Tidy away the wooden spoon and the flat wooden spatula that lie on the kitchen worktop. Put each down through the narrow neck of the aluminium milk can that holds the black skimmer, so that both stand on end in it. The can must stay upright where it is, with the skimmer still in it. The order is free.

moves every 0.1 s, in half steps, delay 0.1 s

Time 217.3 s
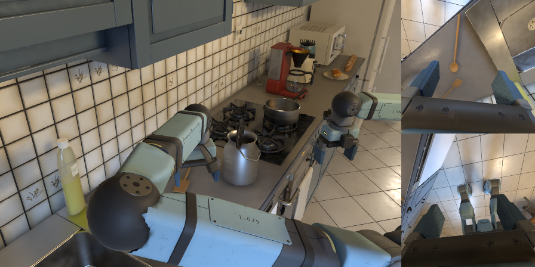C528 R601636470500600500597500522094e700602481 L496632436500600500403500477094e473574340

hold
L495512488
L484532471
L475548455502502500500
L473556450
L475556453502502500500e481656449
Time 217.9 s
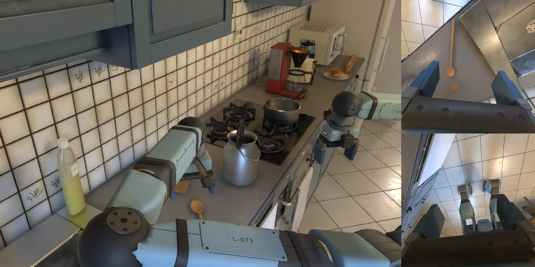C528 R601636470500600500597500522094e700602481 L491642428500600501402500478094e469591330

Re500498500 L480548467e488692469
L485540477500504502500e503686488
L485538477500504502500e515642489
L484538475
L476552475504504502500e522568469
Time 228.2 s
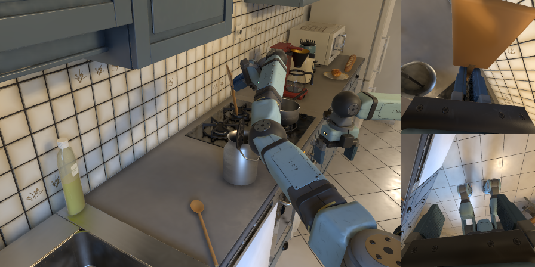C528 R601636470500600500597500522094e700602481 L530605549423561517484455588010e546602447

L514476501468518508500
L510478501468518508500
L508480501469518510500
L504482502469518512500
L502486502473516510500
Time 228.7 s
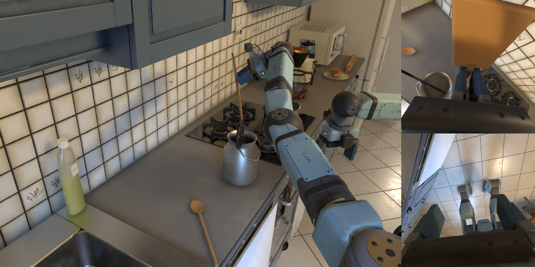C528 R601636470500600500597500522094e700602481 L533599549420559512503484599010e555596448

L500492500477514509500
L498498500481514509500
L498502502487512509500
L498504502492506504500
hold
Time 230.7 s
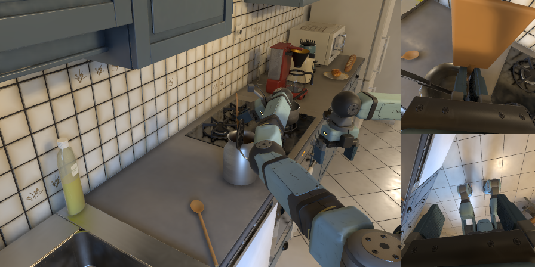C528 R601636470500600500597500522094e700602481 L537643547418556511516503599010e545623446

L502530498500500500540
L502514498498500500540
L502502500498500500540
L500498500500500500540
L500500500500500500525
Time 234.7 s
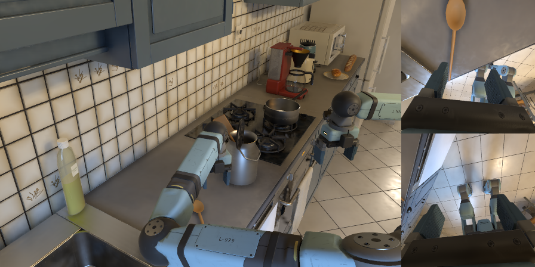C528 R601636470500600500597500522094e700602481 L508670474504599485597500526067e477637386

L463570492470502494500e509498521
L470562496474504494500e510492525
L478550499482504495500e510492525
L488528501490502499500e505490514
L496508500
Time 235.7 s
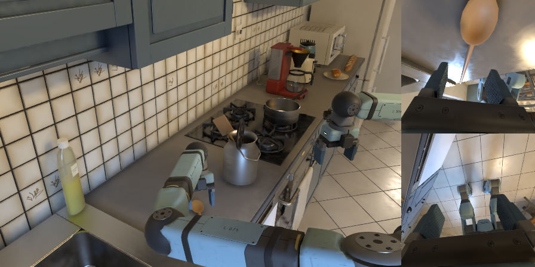C528 R601636470500600500597500522094e700602481 L500687473509592462597500523057e480636392

L500546498
L500542500
L500532500
L500522498
L500510500
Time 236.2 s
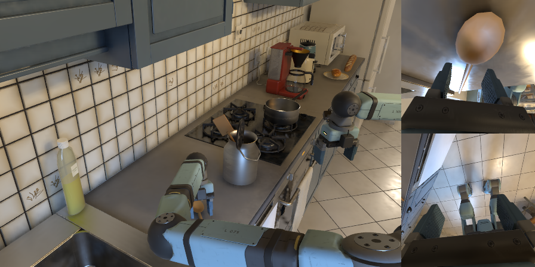C528 R601636470500600500597500522094e700602481 L500698472509592462597500523055e481640392

hold
hold
L500500500500500500460
L500500500500500500460
L500500500500500500460
L500500500500500500460
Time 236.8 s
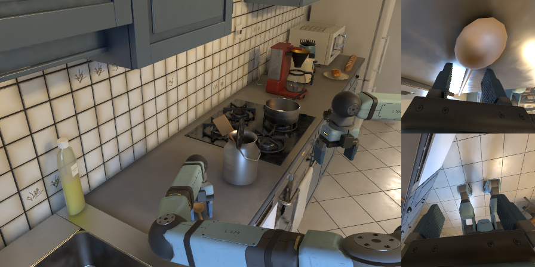C528 R601636470500600500597500522094e700602481 L500699473509592462597500523032e481640393

L500500500500500500479
hold
hold
hold
L500474500504500502500
L502444500510498503500
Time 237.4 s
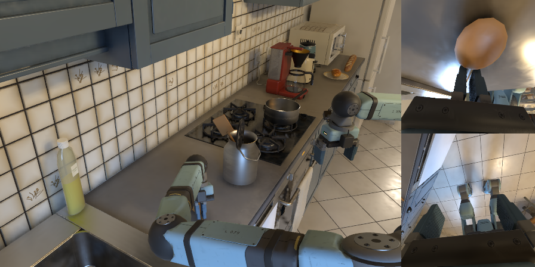C528 R601637470500600500597500522094e700602481 L500697473509592463597500523010e481639392

L506422498518496505500
L512410497524496506500
L516404503529496508500e476460465
L520404507533494510500e480462471
L527408512535494512500e484468475
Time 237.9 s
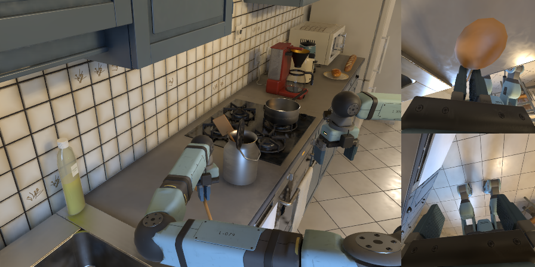C528 R601636470500600500597500522094e700602481 L503672473502599487596501527010e474630383

L531412516535494512500e489470485
L537414522533494512500e496478498
L540416526533492512500e501480508
L544418531533492512500
L548416535533492514500
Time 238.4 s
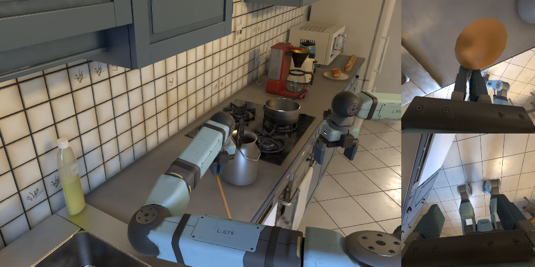C528 R601636470500600500597500522094e700602481 L513648479490598519594502534010e474623383

L551416541533490516500
L553416547533488516500
L555420553531488514500
L556422557527490514500
L556426561525488516500
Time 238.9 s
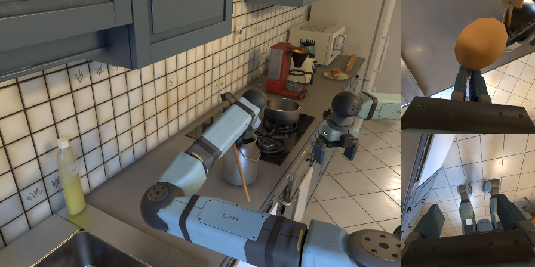C528 R601636470500600500597500522094e700602481 L528626493474586545589504545010e480618398

L556428563525486516500
L554432567523486515500
L552434569521486515500
L551438573519486515500
L547440579517486515500e575452571
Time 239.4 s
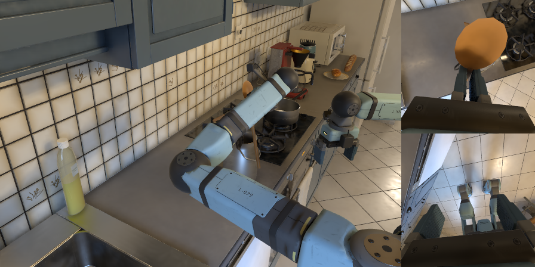C528 R601636470500600500597500522094e700602481 L543607511456570556582506558010e496608419

L543446583515484515500e578450565
L537450586513482515500
L528454592511480513500
L514460597509480511500
L492474599507478512500
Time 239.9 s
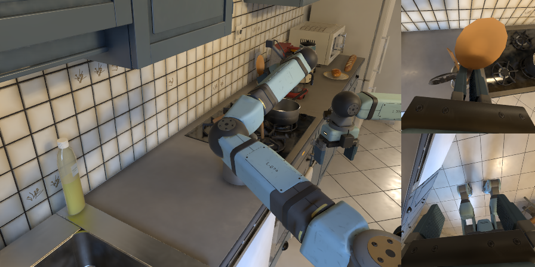C528 R601636470500600500597500522094e700602481 L552593536438557553569508572010e521596436

L472486596505478510500
L453500579502480508500
L440514558502484506500
L440524536502488506500
L451528517500492506500
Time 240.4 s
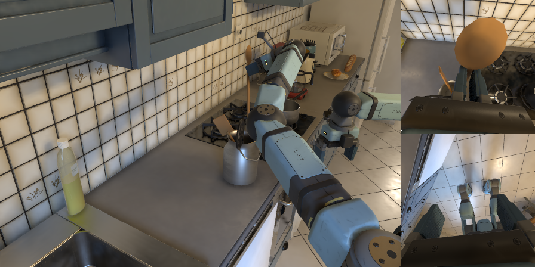C528 R601636470500600500597500522094e700602481 L540594555425551542554511583010e541594444

L470520506
hold
L498500500
hold
L500504500
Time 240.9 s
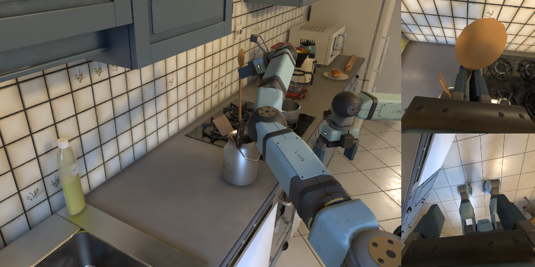C528 R601636470500600500597500522094e700602481 L537596556424550541553512584010e541595444

L500524496
L501546492
L501564488
L503576488
L501582486e467538490
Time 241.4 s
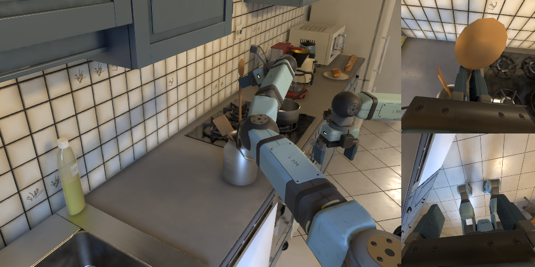C528 R601636470500600500597500522094e700602481 L537610554424550541553512584010e535603443

L503584486
L503586486
L505584488
L503580488
L503574488
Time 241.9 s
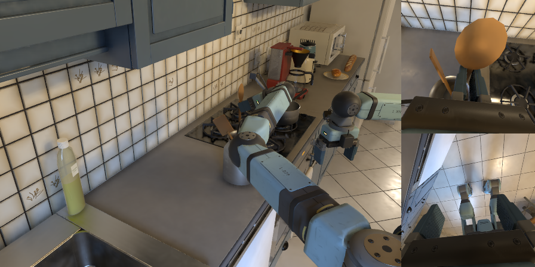C528 R601636470500600500597500522094e700602481 L538633550424550541553512584010e529614441

L503562488
L503552490
L502540494
L502528496502500500531
L502514498
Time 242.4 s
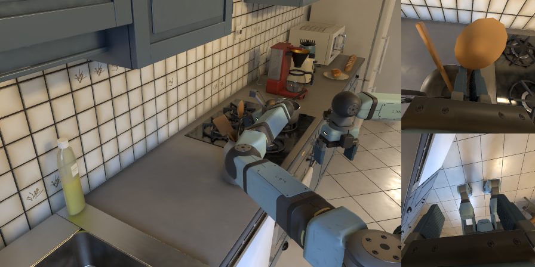C528 R601636470500600500597500522094e700602481 L539646548424550541553511584016e527621440

L500504500500500500500
hold
hold
hold
hold
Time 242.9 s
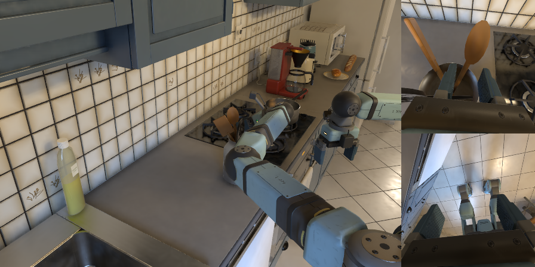C528 R601636470500600500597500522094e700602481 L539647548424550541553511584041e527622440

hold
hold
L514488493
L527474486
L537462480
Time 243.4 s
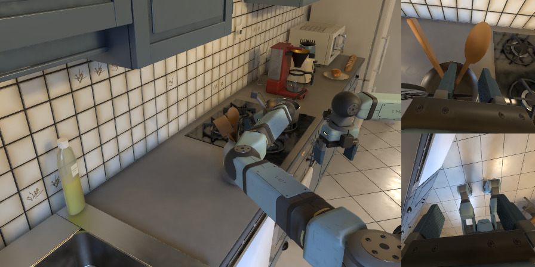C528 R601636470500600500597500522094e700602481 L542644546424550541553511584041e527620440

L543456477e500474500
L543452477
L541452477
L535458482
L527462486
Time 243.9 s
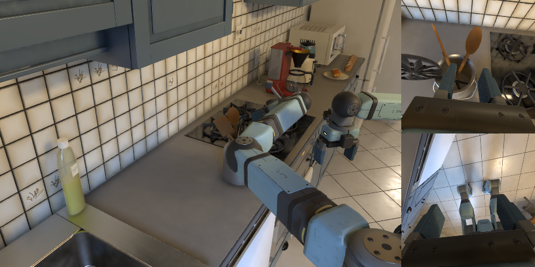C528 R601636470500600500597500522094e700602481 L553631540424550541553511584041e528614441

L514478493
L504494498
hold
hold
hold
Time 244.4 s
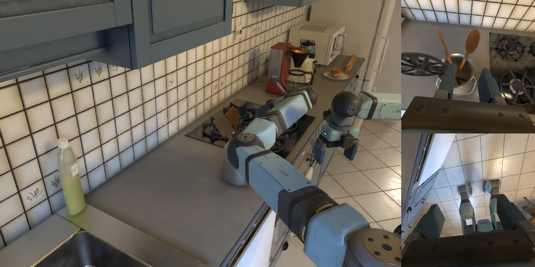C528 R601636470500600500597500522094e700602481 L555628539424550541553511584041e529613441

hold
hold
hold
hold
hold
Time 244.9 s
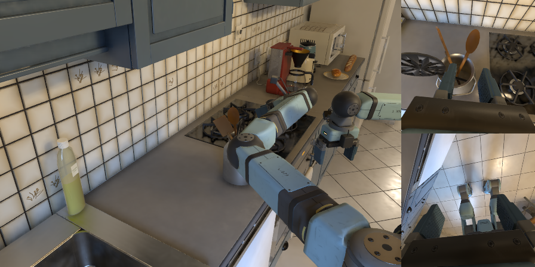C528 R601636470500600500597500522094e700602481 L555628539424550541553511584041e529613441

hold
hold
hold
hold
hold
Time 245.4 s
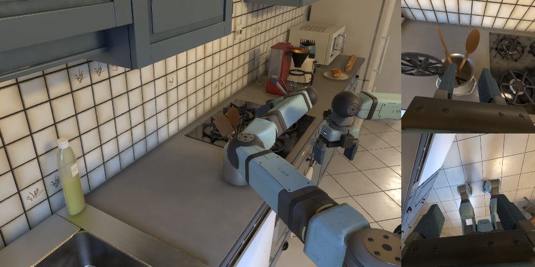C528 R601636470500600500597500522094e700602481 L555628539424550541553511584041e529613441

done
